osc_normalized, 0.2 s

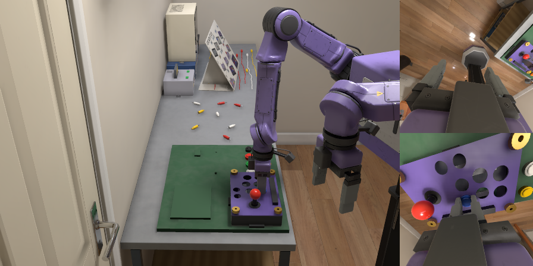R 373 -216 75, -1 0 -100, -42 -91 0, 23. L 438 242 392, 0 0 -100, 0 -100 0, 94. Base. Camera 939 897 982, -27 -83 -49, -95 32 -2

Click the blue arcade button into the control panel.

[-0.001, 0.002, 0.000, 0.000, 0.000, 0.000, 0.19, 0.000, 0.000, 0.000, 0.000, 0.000, 0.000, -1.00, 0.000, 0.000, 0.000]
